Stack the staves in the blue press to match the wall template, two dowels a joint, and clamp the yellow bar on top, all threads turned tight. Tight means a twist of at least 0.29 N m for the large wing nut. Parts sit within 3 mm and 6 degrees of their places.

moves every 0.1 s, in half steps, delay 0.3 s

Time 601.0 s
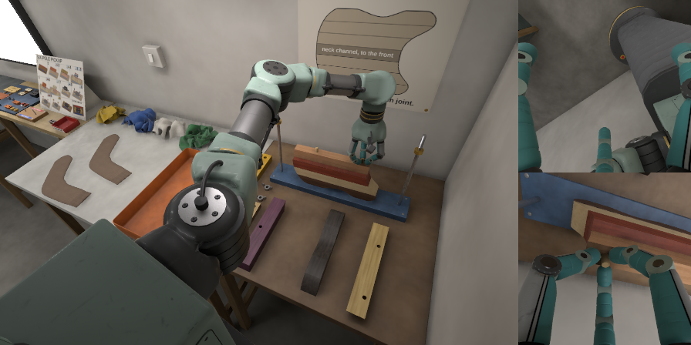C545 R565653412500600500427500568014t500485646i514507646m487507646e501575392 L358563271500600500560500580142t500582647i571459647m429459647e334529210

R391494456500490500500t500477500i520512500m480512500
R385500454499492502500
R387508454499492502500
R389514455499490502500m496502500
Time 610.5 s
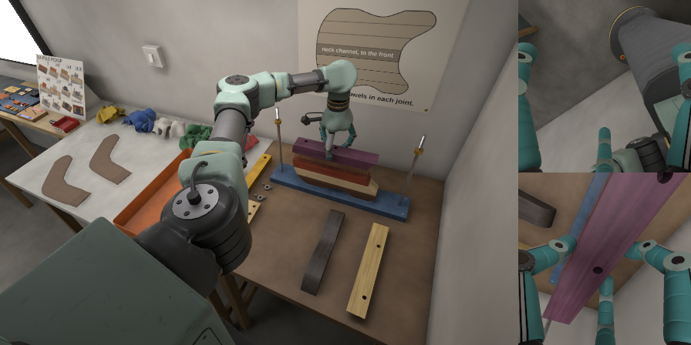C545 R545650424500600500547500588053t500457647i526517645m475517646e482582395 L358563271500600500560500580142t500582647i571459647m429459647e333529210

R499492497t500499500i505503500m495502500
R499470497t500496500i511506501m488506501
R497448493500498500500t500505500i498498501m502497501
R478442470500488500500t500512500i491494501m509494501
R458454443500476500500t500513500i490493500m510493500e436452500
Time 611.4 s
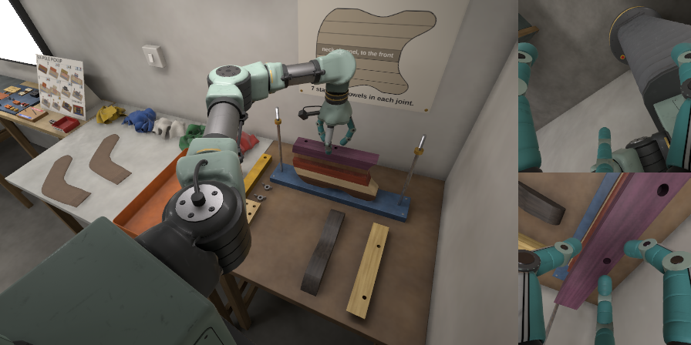C545 R542641419500600500541500591047t500466647i526516647m474515647e476575395 L358563271499600500560500580142t500582647i571459647m429459647e333529209

R416524431497458501500t500502499i497499499m503498499
R411532438498458499500t500504498i492496497m508495497
R408540448498458499500t500501500i499500500m501499500
R405544453500458500500t500504499i496498498m504498498
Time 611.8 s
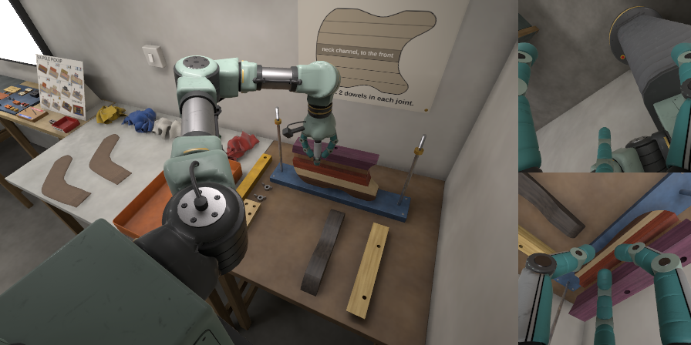C545 R528641404500600501517499599025t500480647i518510647m482510647e460569393 L358563271500600500560500580142t500582647i571459647m429459647e334529210

R403546456499458502500t500500501i502501501m497502501e409516465
R403546456499460502500e408518459
R404546457499460502500e411524454
R404548457500460500500e409532446
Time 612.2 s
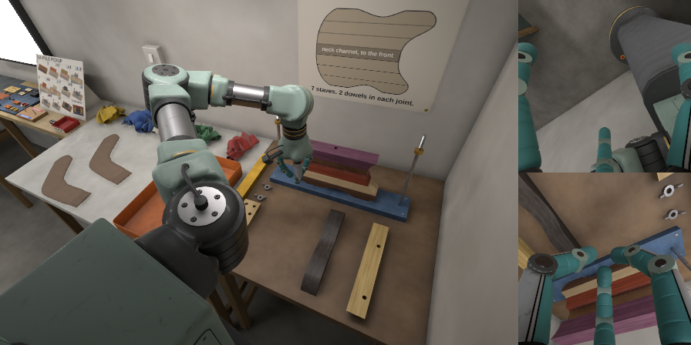C545 R510649394500600500489500599017t500482646i514508646m487507646e444570389 L358563271499600500560500580142t500582647i571459647m429459647e334529210

R405548455500458500500
R403546456500458500500
R404546457500458500500
R406548458499460502500
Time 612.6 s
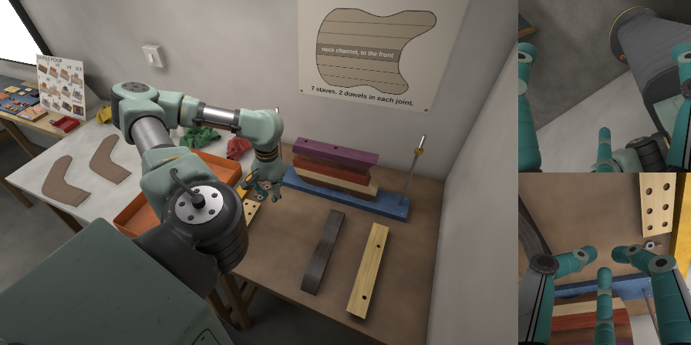C545 R492658386500600500463500593020t500482647i515509646m484509646e427575380 L358563271499600500560500580142t500582647i571459647m429459647e334529210

R412548460499462502500
R421546465501466503500e436532418
R446546476502476501500
R473544486
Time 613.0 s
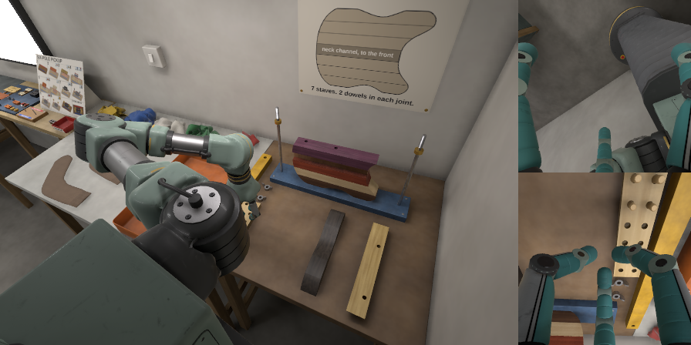C545 R474668378500600500440500580020t500482647i515509646m484509646e410582366 L358563271500600500560500580142t500582647i571459647m429459647e334529210

R493532496
hold
hold
hold
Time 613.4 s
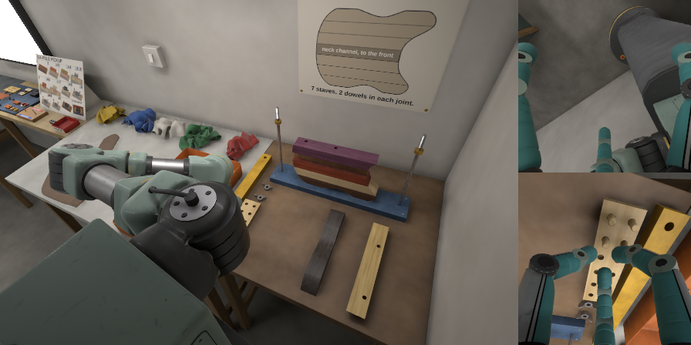C545 R462677373500600500427500568020t500482647i515509646m484509646e402589354 L357563270500600500560500580142t500582647i571459647m429459647e333529210

hold
hold
hold
R504498500
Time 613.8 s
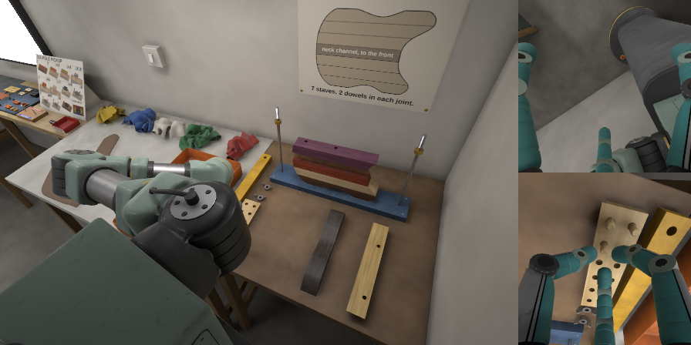C545 R462679373500600500427500568020t500482647i515509646m484509646e402591353 L358563271500600500560500580142t500582647i571459647m429459647e333529210

hold
R503500502
hold
R503498499
hold
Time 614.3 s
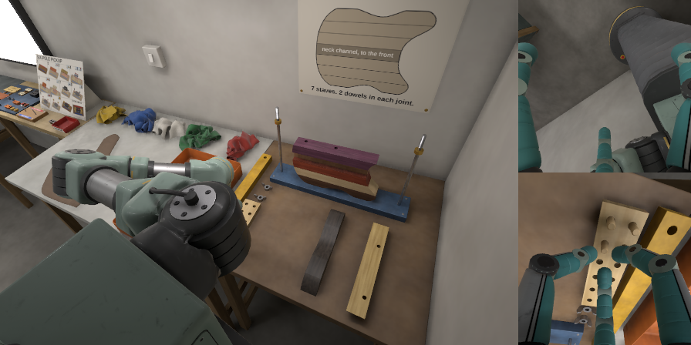C545 R462679373500600500427500569020t500482647i515509646m484509646e402591354 L358563271500600500560500580142t500582647i571459647m429459647e333529210

hold
R501512498
R501526498
R501532498
R503528499
R503518499
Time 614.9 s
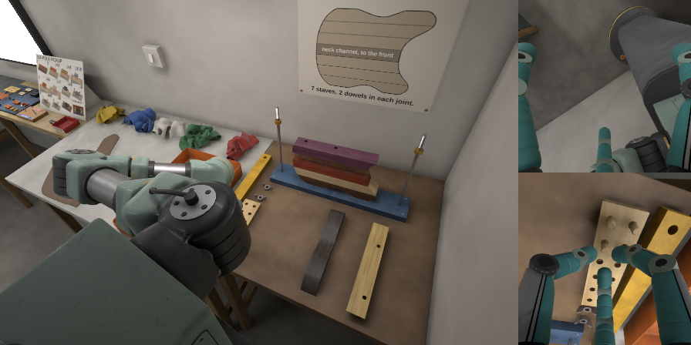C545 R462679374500600500427500569020t500482647i515509646m484509646e402592354 L358563271500600500560500580142t500582647i571459647m429459647e333529210

R503510499t500505500i497498500m503498500
R503504499t500506500m504498500
R501502498t500506500i496498500m504498500
Rt500505500i496498500m504498500
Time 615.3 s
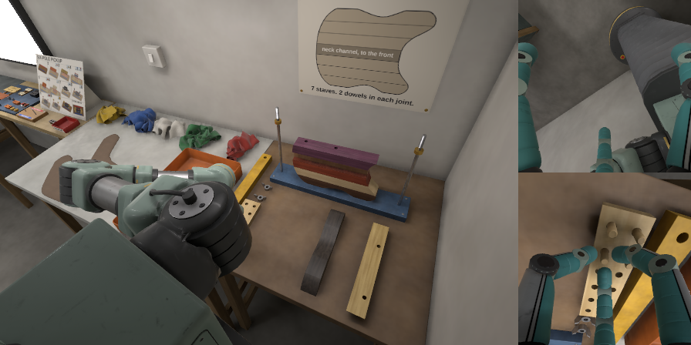C545 R462685374500600500427500568020t500482647i515509646m484509646e403597352 L358563271500600500560500580142t500582647i571459647m429459647e333529210

Ri496498500m504498500
Rt500503499i498499499m503498499
Rt500507496i493495495m508495495
Rt500511493i487492491m514492491
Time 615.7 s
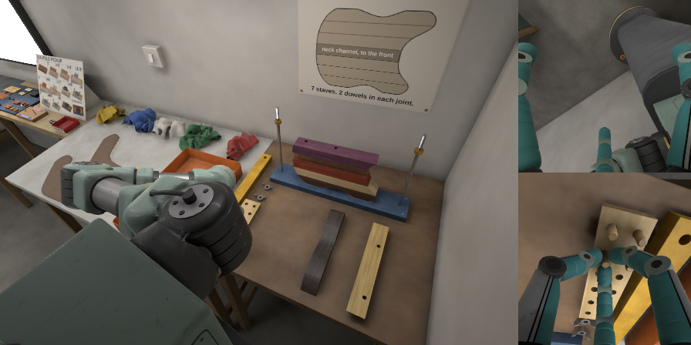C545 R462686374500600500427500569009t500489647i511507646m488507647e403598352 L358563271500600500560500580142t500582647i571459647m429459647e333529210

Rt500512493i485491490m515491490
Ri486492491
R503484499
R503458499e496460510
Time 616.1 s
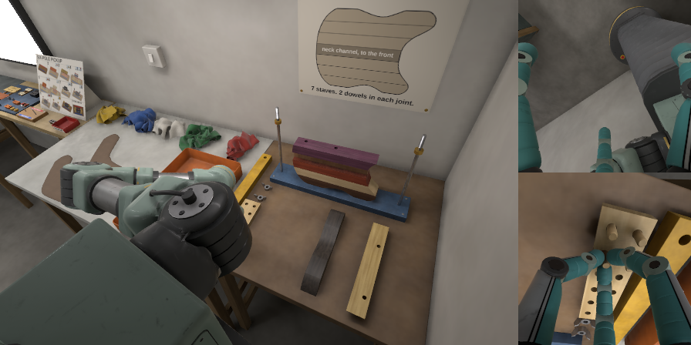C545 R462686374500600500427500569005t500491646i510506645m490505646e403598352 L358563271500600500560500580142t500582647i571459647m429459647e333529210

R508428503m515492491e496432518
R515406507e500412526
R535404519e518412544
R560420537e543424567
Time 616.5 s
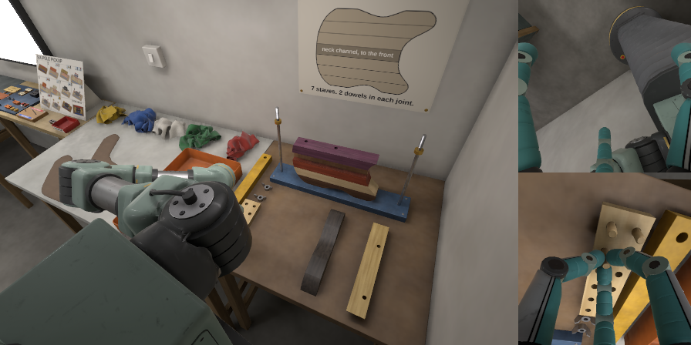C545 R462683374500600500427500568004t500491646i509505645m490505646e402596353 L358563271500600500560500580142t500582647i571459647m429459647e333529210

R583440552
R592452560
R596456562
R596458562498500499500
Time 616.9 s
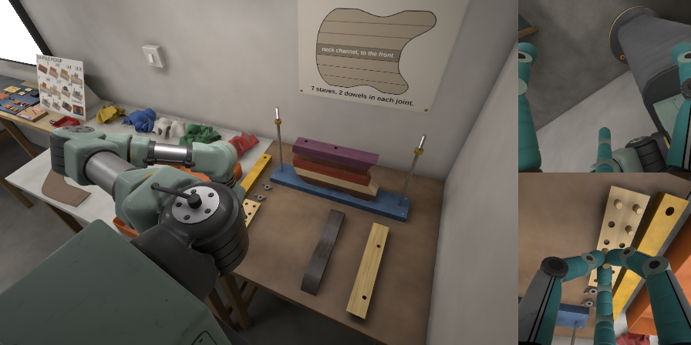C545 R467666377500600501427499569004t500492646i509505645m490505646e406580361 L357563270500600500560500580142t500582647i571459647m429459647e334529210

R594456561
R590454563e583468552
R587454565e579468544
R583454570
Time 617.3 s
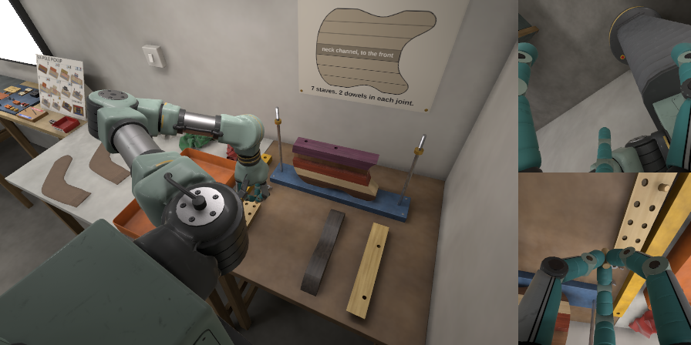C545 R485658389500600500427500568004t500492646i509505645m490505646e422573377 L358563271500600500560500580142t500582647i571459647m429459647e334529210

R580456576
R575454580
R569454583
R565452585
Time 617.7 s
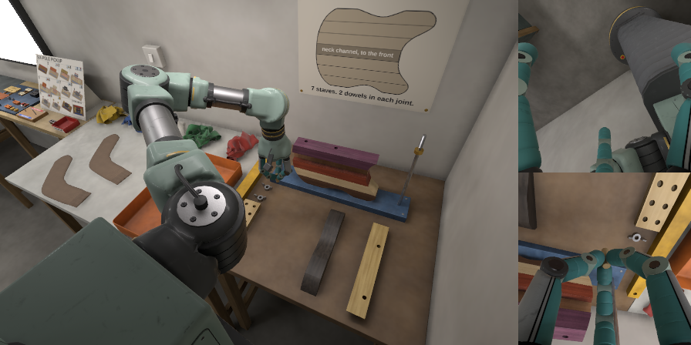C545 R501650402500600499427500568004t500492646i509505645m490505646e438566386 L358563271499600500560500580142t500582647i571459647m429459647e333529210

R561454587
R558454585
R549468573
R534492552
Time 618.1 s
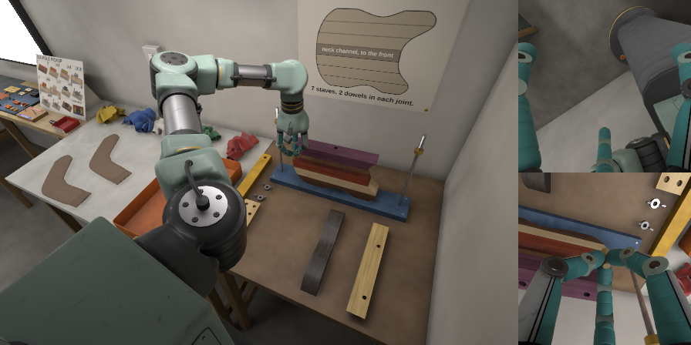C545 R515642418500600499427501568004t500492646i509505645m490505646e453564391 L358563271500600500560500580142t500582647i571459647m429459647e333529210

R518508528
hold
hold
hold
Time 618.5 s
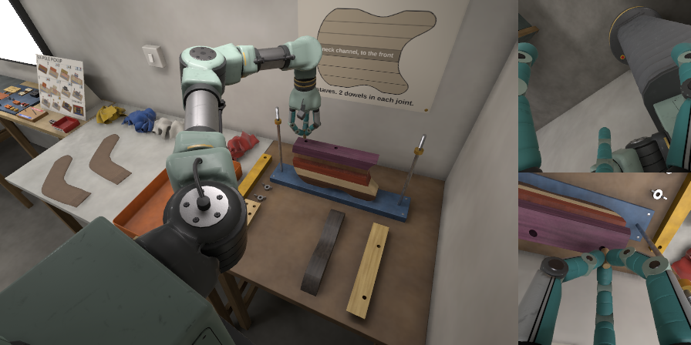C545 R524637432500600499427501569004t500492646i509505645m490505646e467565394 L358563271499600500560500580142t500582647i571459647m429459647e333529210

hold
R502498497
R502504497
R503512495
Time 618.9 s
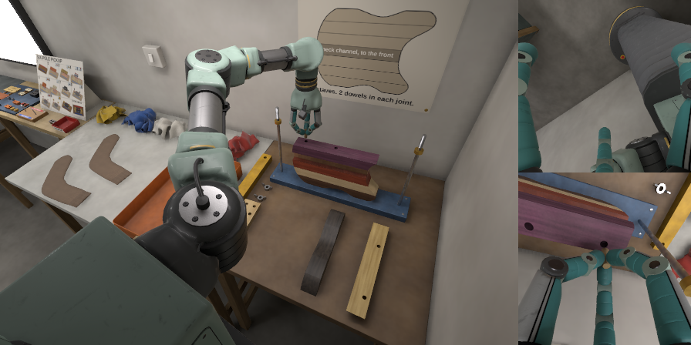C545 R525638434500600499427500568004t500492646i509505645m490505646e468567394 L358563271500600500560500580142t500582647i571459647m429459647e333529209

R503518495
R500522496
R500518496
hold
